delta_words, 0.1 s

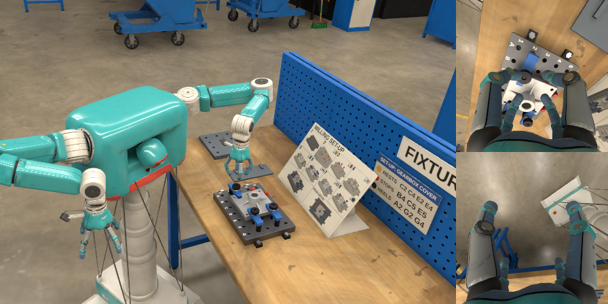R -332 913 921, -1 100 1, 49 0 87, 126, tips 0 -73 123, 72 0 123, 0 72 123, -72 0 123. L 99 929 1346, 0 100 0, -9 0 100, 48, tips 0 31 123, 30 0 123, 0 -31 123, -31 0 123. Base. Camera 1079, 3 53 85, 100 -6 0

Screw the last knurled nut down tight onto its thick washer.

R right 0 tipaway 0t500500500i500500500m500500500r500500500 L right 9 up 26 away 46 ccw 15 close 1t500500500i501500500r500500500
